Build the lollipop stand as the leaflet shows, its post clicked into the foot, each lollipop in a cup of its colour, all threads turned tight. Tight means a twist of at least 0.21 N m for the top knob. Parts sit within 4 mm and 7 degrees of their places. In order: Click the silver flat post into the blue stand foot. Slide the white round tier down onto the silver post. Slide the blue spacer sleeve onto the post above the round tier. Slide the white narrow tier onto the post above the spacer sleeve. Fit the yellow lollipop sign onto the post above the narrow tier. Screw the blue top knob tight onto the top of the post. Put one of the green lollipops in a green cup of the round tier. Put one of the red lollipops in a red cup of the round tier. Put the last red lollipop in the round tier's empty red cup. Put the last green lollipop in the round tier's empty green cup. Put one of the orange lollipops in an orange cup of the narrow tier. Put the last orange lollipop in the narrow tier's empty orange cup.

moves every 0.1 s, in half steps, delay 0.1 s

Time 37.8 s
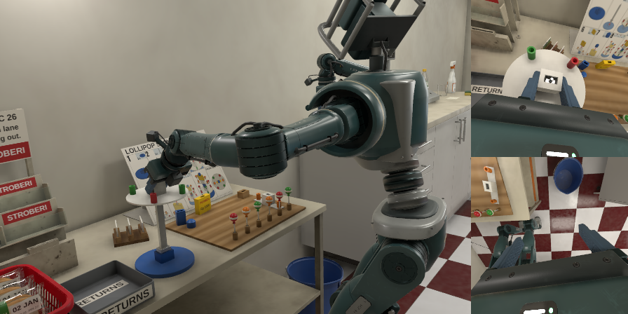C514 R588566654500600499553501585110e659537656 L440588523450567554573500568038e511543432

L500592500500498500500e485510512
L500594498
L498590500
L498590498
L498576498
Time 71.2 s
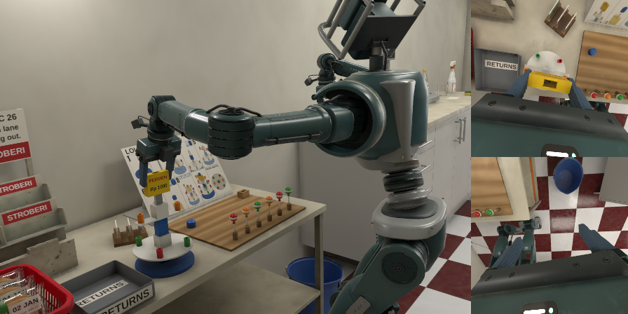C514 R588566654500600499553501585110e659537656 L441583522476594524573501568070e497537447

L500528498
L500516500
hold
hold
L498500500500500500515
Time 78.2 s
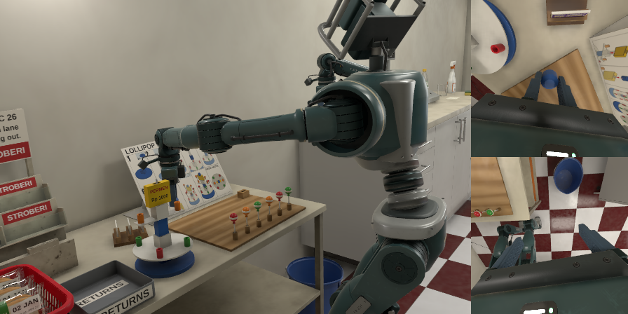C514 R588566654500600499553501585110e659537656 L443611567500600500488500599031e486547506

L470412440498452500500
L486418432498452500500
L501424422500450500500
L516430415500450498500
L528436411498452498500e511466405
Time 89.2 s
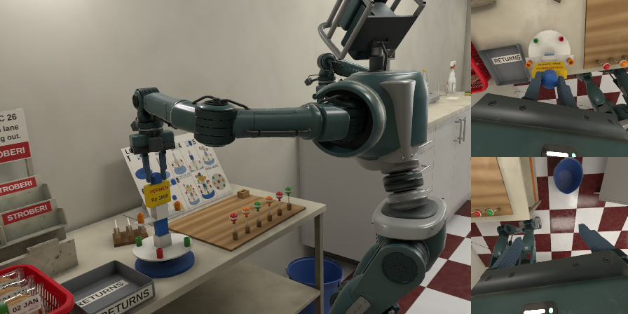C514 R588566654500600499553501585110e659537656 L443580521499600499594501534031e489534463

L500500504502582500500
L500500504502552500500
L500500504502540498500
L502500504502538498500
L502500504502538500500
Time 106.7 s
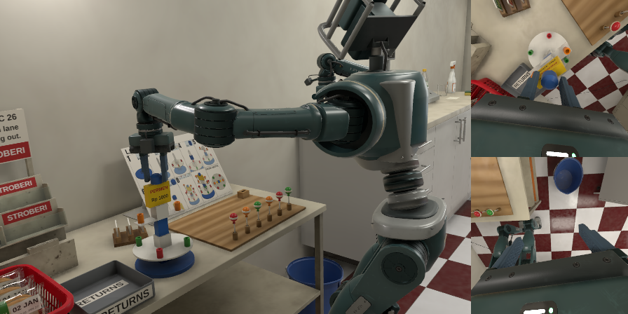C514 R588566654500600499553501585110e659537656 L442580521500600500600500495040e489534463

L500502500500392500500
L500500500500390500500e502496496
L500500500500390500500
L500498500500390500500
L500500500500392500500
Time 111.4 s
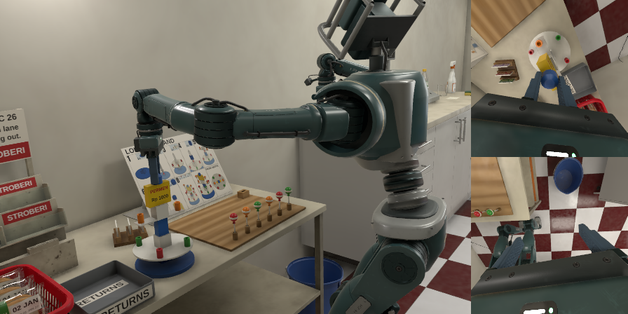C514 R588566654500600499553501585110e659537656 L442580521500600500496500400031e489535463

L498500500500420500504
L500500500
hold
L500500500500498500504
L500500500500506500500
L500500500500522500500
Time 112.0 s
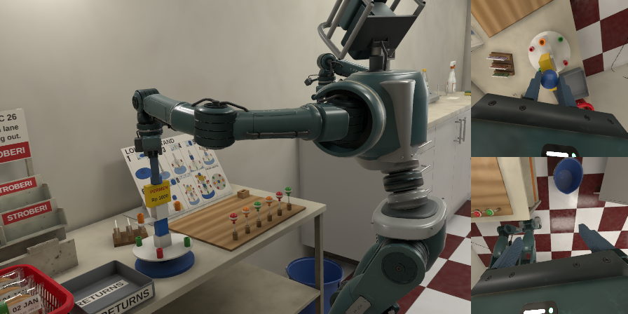C514 R588566654500600499553501585110e659537656 L442580521500600500521500402031e489535463

L500500500500530500500
L500500500500520500500
hold
hold
L500500500500504500514
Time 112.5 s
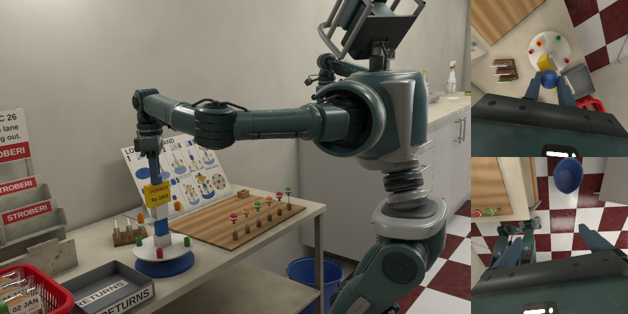C514 R588566654500600499553501585110e659537656 L442580521500600500508500400031e489535463

hold
hold
hold
hold
hold
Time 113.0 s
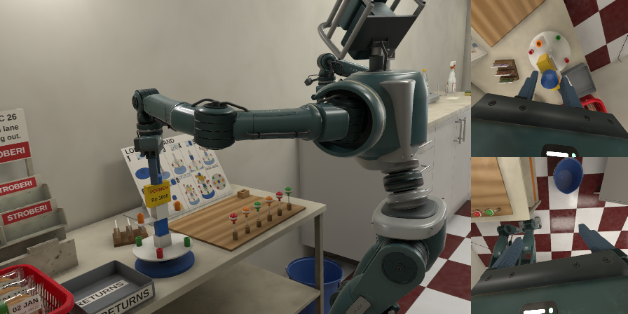C514 R588566654500600499553501585110e659537656 L442580521500600500506500400045e489535463

L500488500
L500472500
L500456502
L506450505500496500500
L532478522500480500500
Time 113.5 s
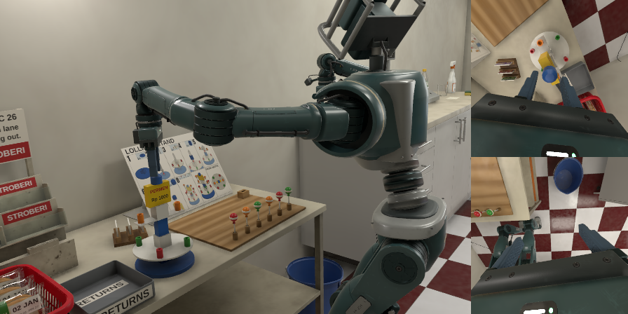C514 R588566654500600499553501585110e659537656 L443572522500600500507500400045e489532465

L560514543500464500500e500498500
L576538555500454500500e500502500
L586546560500448500500
L590550560500446498500
L588550562500446498500
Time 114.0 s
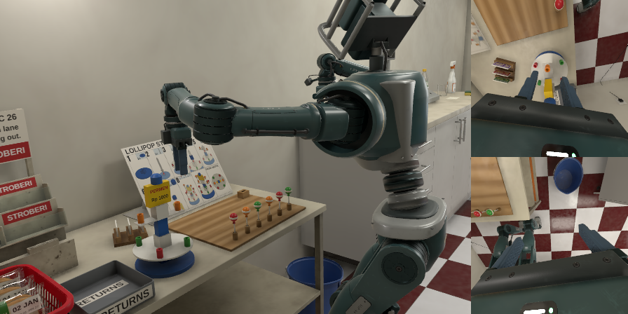C514 R588566654500600499553501585110e659537656 L461580535499600500543500410045e489533465

L586548562500446498500
L586548562500446498500
L586548562500446500500
L586548560500446500500
L586548560500446500500
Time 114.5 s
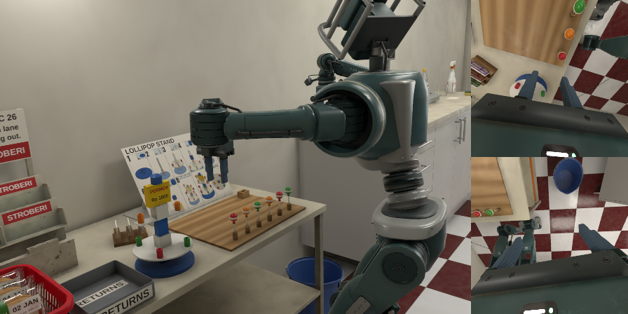C514 R588566654500600499553500585110e659537656 L484593552499600500582500442045e486537476

L586548562500446500500
L586548562500448500500e497516576
L582546560500450500500
L567536548500458500500
L545526531502470500500
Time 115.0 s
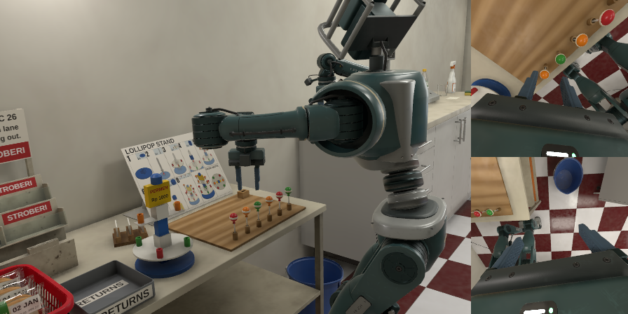C514 R588566654500600499553500585110e659537656 L507606569499600499599501487045e484543497

L523512515502484500500
hold
L500500502
hold
L500504500500500498497
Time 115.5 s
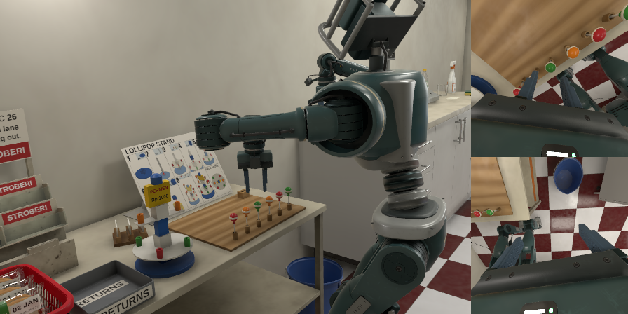C514 R588566654500600499553501585110e659537656 L512609572499600500600501497045e485545503

L500518500
L500536502
L502552504
L502560502
L500550502
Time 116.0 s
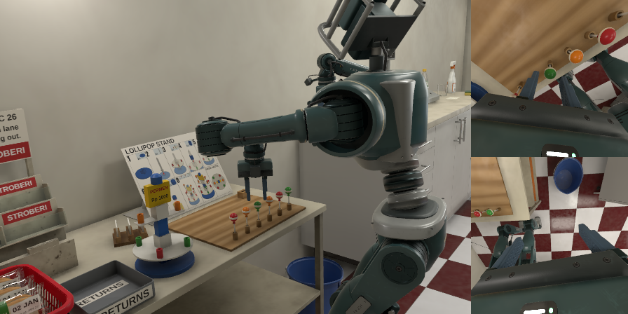C514 R588566654500600499553501585110e659537656 L512618573500600500600500497042e486549504

L500534500500500498500
L500516500
L500504500500500500500
hold
hold
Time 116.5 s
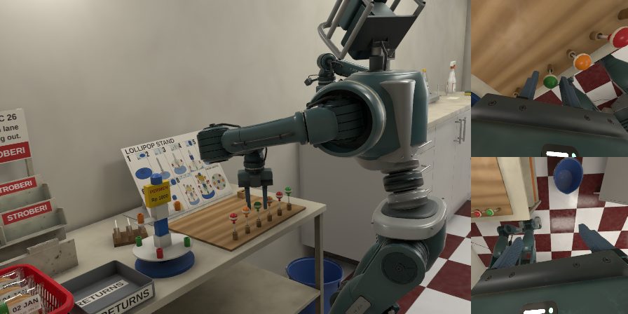C514 R588566654500600499553501585110e659537656 L512624573501600500600499497042e486554504

L500500500500500500479
hold
hold
hold
hold
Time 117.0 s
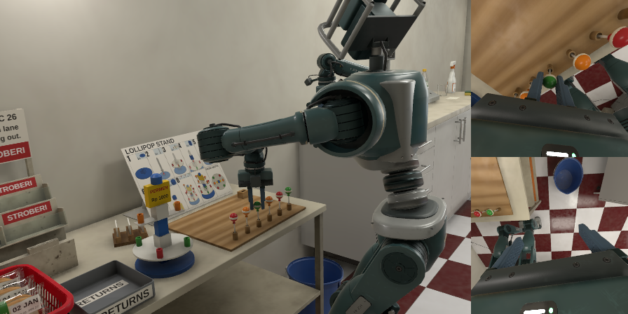C514 R588566654500600499553501585110e659537656 L512624573501600500600499497025e486554504

hold
L500482500
L498460500
L496438500500498500500
L486430498500494500500
L454438495500476500500
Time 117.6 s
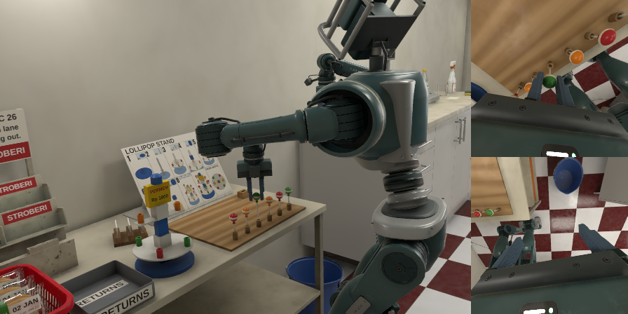C514 R588566654500600499553501585110e659537656 L511614573501600500600499498025e486550503

L419456489498458500500
L395470486498448500500
L385476487500442500500
L381478485500440502500
L381478483500440502500
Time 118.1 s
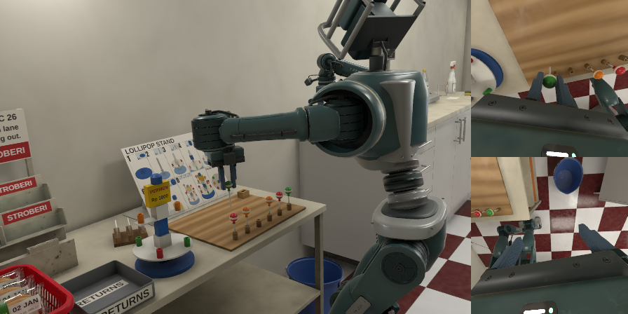C514 R588566654500600499553501585110e659537656 L486603569501600500591499542025e484544495

L384478477500440502500
L389478467500440500500e498482486
L397478452500440500500
L404478441498440502500
L410478427498440502500
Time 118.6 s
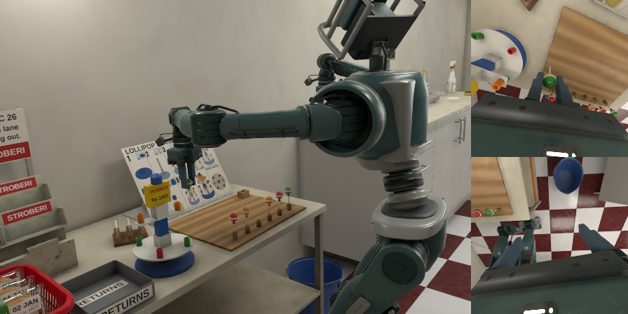C514 R588566654500600499553501585110e659537656 L456597559501600501553499585025e484540490

L414478420500440500500
L417478414500440500500
L419478414500440502500
L423486419498444502500
L431498430498452500500
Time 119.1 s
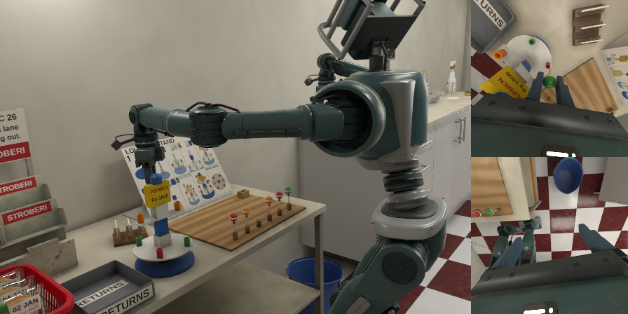C514 R588566654500600499553501585110e659537656 L433591536500600501498499600025e485538482

L455526455500468500500
L478552477500484502500
L493556491
L498544500500498500500
L500522502
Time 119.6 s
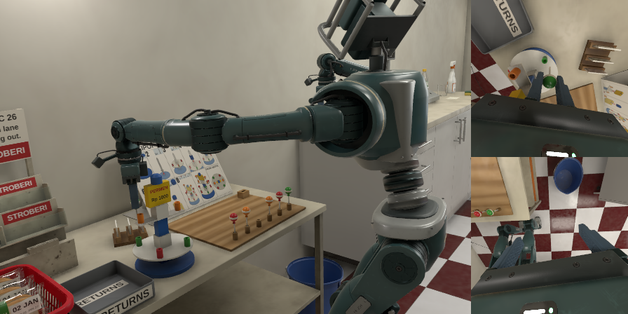C514 R588566654500600499553501585110e659537656 L425601527500600501477499597025e485542482

hold
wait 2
L500500500
L501504492498500502500
L500512480496500504500
L501520476496500504500
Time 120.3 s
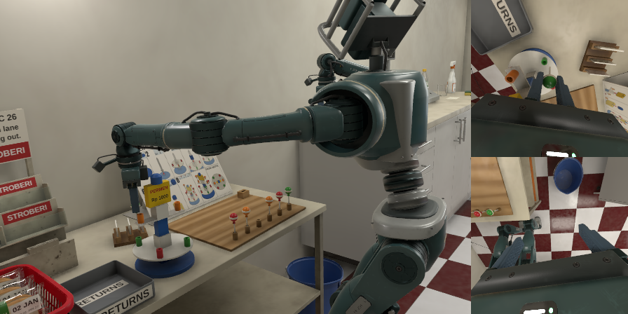C514 R588566654500600499553501585110e659537656 L425603526499600500477500597025e485543481

L500526484496500504500
L501528494
L500530500
L500526500
L500520500
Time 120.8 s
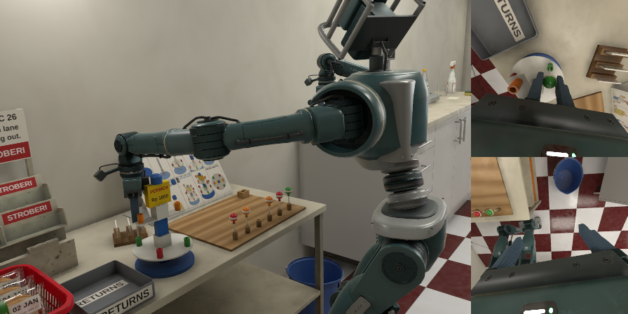C514 R588566654500600499553501585110e659537656 L425610523497600497477502597025e485546479

L500512500
hold
L500502500
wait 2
L500502500500500500515
hold
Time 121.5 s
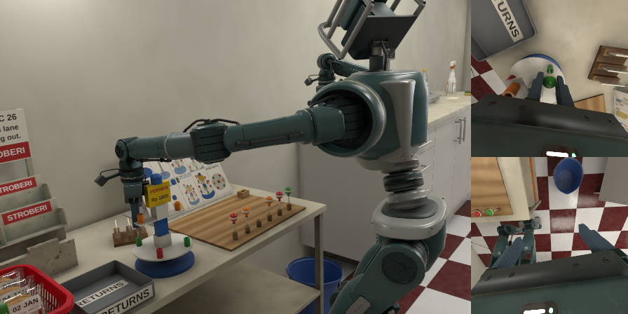C514 R588566654500600499553501585110e659537656 L425612523497600497477502597025e485547480

hold
hold
hold
hold
hold
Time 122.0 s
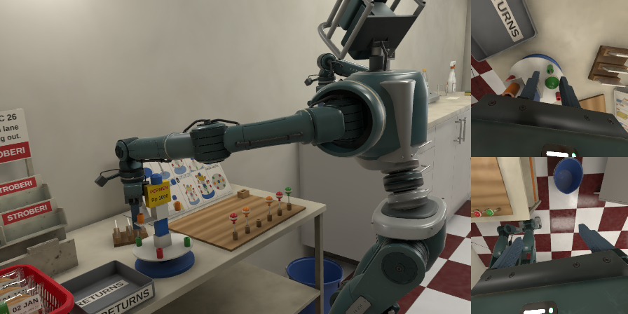C514 R588566654500600499553501585110e659537656 L425613523497600497477502597040e485547480

L500486500
L500472502
L500454502
L507444507500504498500
L527438529500518496500
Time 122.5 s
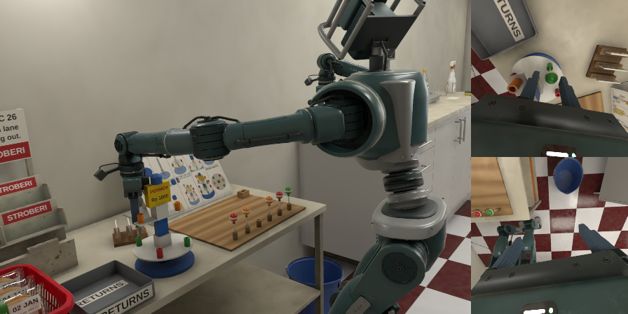C514 R588566654500600499553501585110e659537656 L425607523497600497477502597040e485545479

L550438554501532494500
L562438571501542494500
L568438576501546492500
L570444574501548492500e499472528
L571454568499548492500e501472530
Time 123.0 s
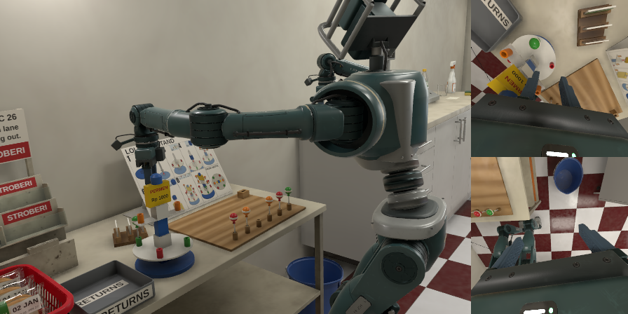C514 R588566654500600499553501585110e659537656 L438590538501600498507502600040e485538482

L576472557499546492500
L580494541499546492500
L584520524499546492500
L589542512497546494500
L591560500497546494500
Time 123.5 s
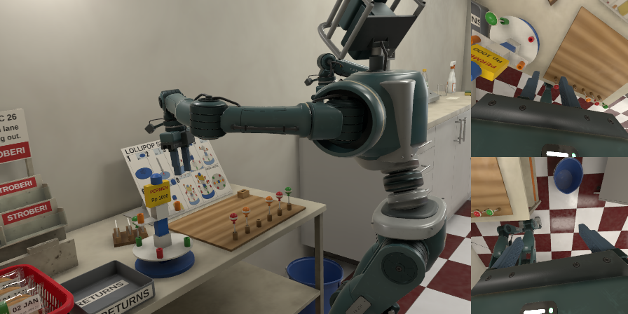C514 R588566654500600499553501585110e659537656 L459585552507600495550501586040e484535486

L591570494497546494500
L593574492495546493500
L589570492495544493500
L573556494496536496500
L551538494496524496500
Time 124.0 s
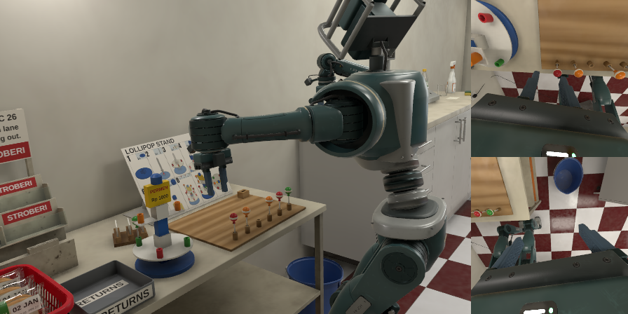C514 R588566654500600499553501585110e659537656 L486605551508599486585501553040e484544485

L525520497498512498500
hold
L500500500
hold
L500502500500500500503
L502518498
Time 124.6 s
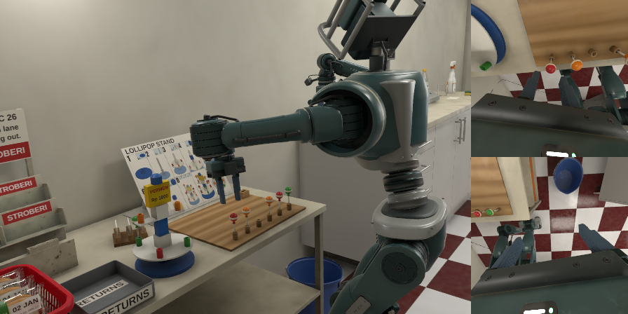C514 R588566654500600499553501585110e659537656 L491609551508599485589500546040e484546485

L506538497
L509552493500500498500
L507556493
L505546492
L503532494
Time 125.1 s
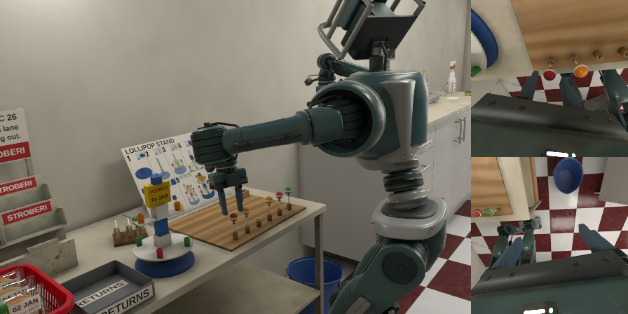C514 R588566654500600499553501585110e659537656 L492619550509598485589500546043e485551485

L500518498
L500506500
hold
hold
L500498500500500500478
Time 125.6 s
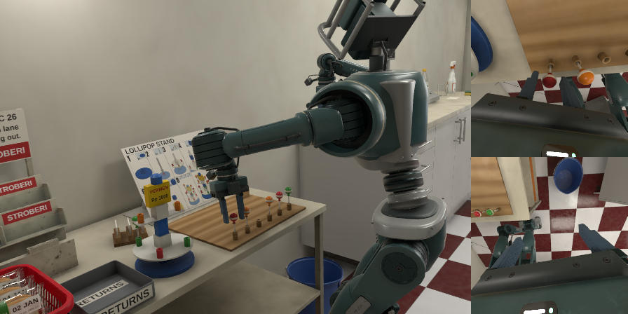C514 R588566654500600499553501585110e659537656 L493624549508598485589500546043e485553485

hold
L500500500
hold
hold
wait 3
L500482500
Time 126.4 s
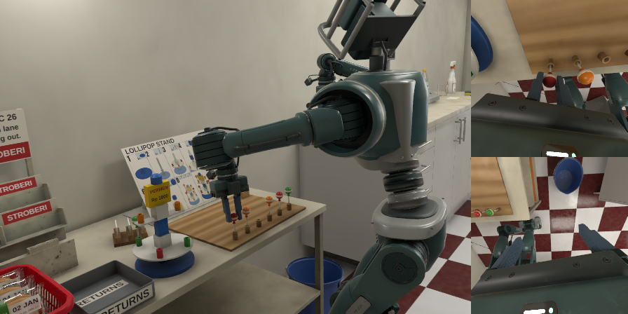C514 R588566654500600499553501585110e659537656 L493624549508598485589500546025e485553485

L498460500e496472496
L494436499500502500500e496466496
L482426496500508500500e497462490
L447442488500524500500e499472490
L409464482498542500500e499478490
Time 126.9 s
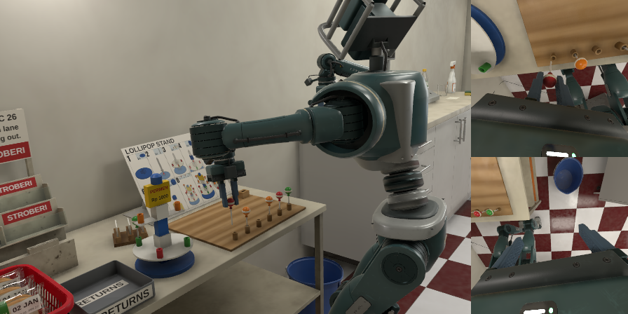C514 R588566654500600499553501585110e659537656 L487608548507599484592500538025e485545482

Re500500500 L384478479500554500500
L376482478500558502500
L374482476500558502500
L378488476500558502500
L399488483500548502500
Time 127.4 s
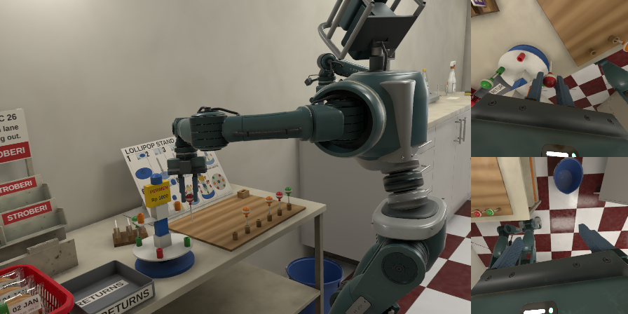C514 R588566654500600499553501585110e659537656 L458603541499598482600499492025e485541482

L429492488500534502500
L462496494502520502500
hold
L498500500500500502500
hold
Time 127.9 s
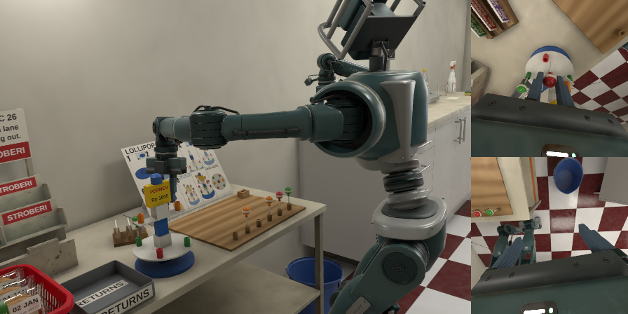C514 R588566654500600499553501585110e659537656 L445602539494598483595501470025e484540483

L498502500
L488508499
L478516500500500502500
L482524500
L492528499
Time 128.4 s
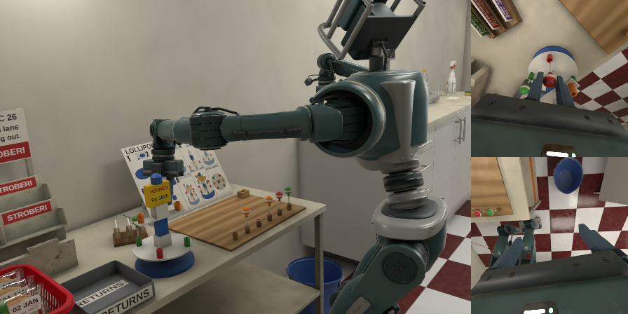C514 R588566654500600499553501585110e659537656 L441605539493598482596502471025e484541485

L498530500
L500528500
L500524500
L500518500
hold
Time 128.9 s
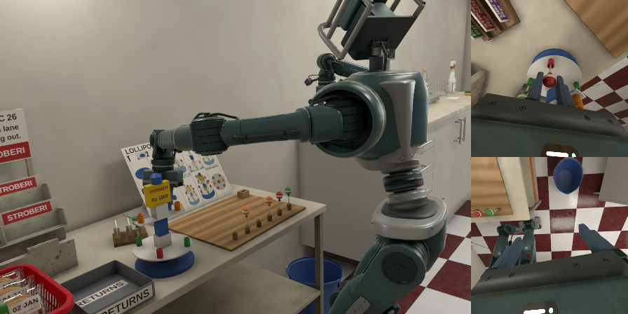C514 R588566654500600499553501585110e659537656 L441611538493598482596502471025e484544486

L500502500
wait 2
L500502500500500500515
hold
L500500500
hold
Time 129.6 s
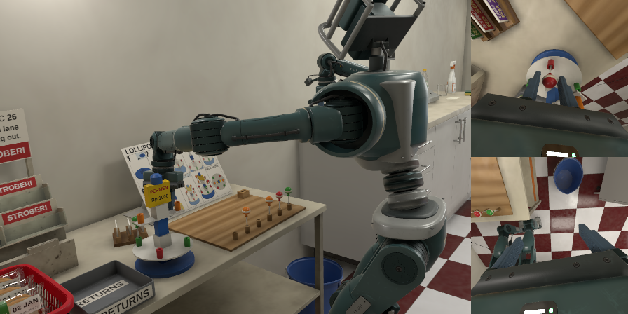C514 R588566654500600499553501585110e659537656 L441612539493598482596502471039e484545486

hold
hold
hold
L500486502500500500503
L501472506
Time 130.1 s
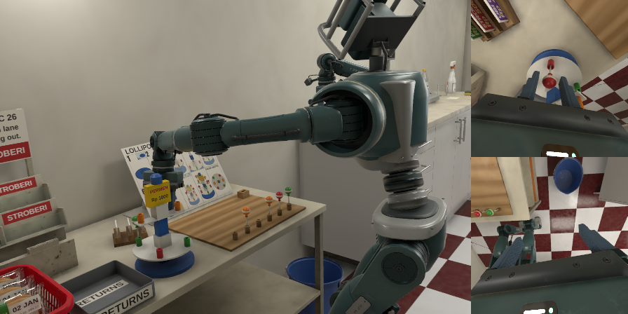C514 R588566654500600499553501585110e659537656 L441612539493598482596502471040e484544486

L505454511
L514448516
L549466532504504498500
L583492550508508497500
L600504558511508495500
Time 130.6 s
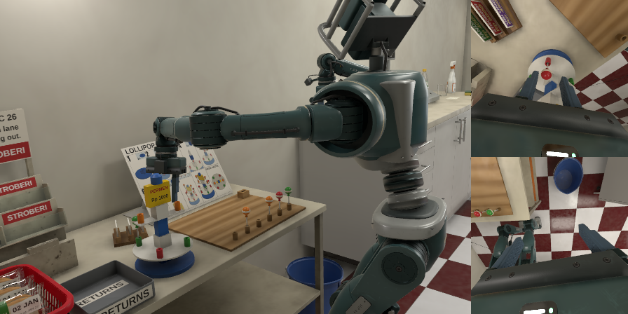C514 R588566654500600499553501585110e659537656 L446602543493598484595502469043e484540486

L608508560513508493500
L612510563513510493500
L610510563511510493500
L608510562511508493500
L610510561511508493500
